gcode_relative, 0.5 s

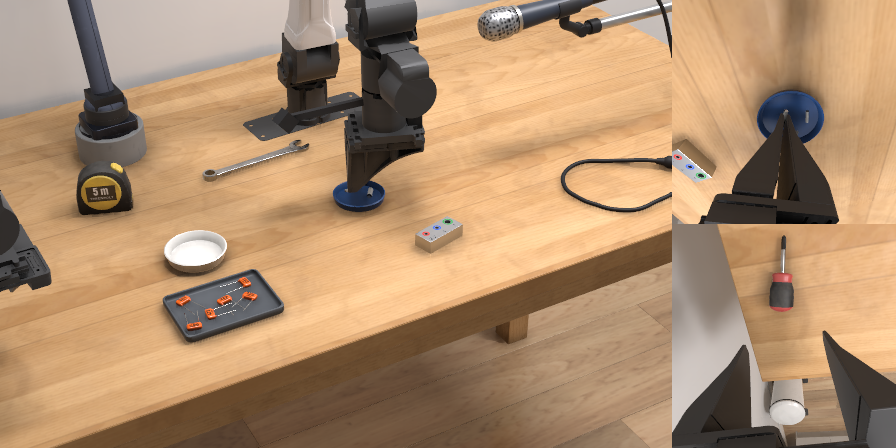R 400 -297 113, -8 -3 -100, 1 100 -3, 75. L 318 225 32, -1 1 -100, -91 42 1, 3. Camera 1432 -433 819, -73 41 -55, 51 86 -3

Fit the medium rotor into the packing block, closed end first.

T1 G91 G1 X0.0 Y0.1 Z0.0
T2 G91 G1 X0.2 Y1.4 Z-0.6 A-0.3 B-0.5 C30.0 S0.0
